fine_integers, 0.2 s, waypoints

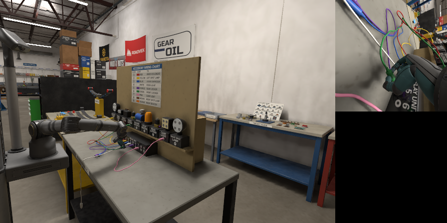R 534 -87 911, 37 -7 -92, 1 100 -7, 5, tips 15 26 91, 15 49 91, 5 38 53. Base. Camera -27 -1240 1383, 64 76 -15, 77 -64 4
53410,-8729,91054,-86,27553,-1020,467,1477,2618,9062,1529,4888,9119,516,3801,5288,0,0,0

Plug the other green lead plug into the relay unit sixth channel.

53409,-8729,91060,-90,27547,-1016,0,1464,3143,8901,1632,4376,8841,516,3803,5280,0,-18,0
